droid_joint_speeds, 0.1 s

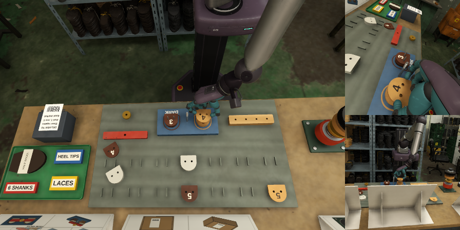R joints -28 44 -26 122 125 -26 -13, 448 -87 937, 28 -2 -96, -18 -98 -3, 32, tips 16 14 111, 16 78 109, 7 45 63, -10 43 56, -22 42 52. Torso joints 789. Base. Camera 743 -155 1634, -39 -6 -92, 0 100 -7

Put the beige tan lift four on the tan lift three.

[-0.03, 0.18, -0.04, -0.05, -0.02, 0.12, 0.10, 0.83, 0.000, 0.000, 0.000, 0.000, 0.000, 0.000, 0.000, 0.000, 0.000, 0.000, 0.000, 0.000, 0.000, 0.000, 0.000, 0.001, 0.000, 0.000, 0.00]
